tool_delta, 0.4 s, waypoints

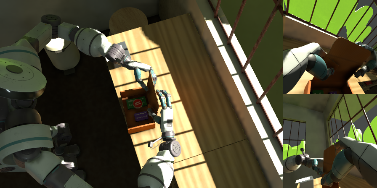R 20 1643 648, -45 33 83, 41 -75 52, 97, tips 22 -2 153, 30 116 155, 6 115 154. L -14 1705 755, 27 50 -82, -95 2 -30, 3, tips 25 -48 151, 29 -72 154, 6 -72 153. Base. Camera 2644, -3 92 39, 100 3 0

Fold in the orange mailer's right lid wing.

R505489482500507515522t498486498i500508500m500509500 L495501504499499499497t499498500i500502499m500501500 B500500500
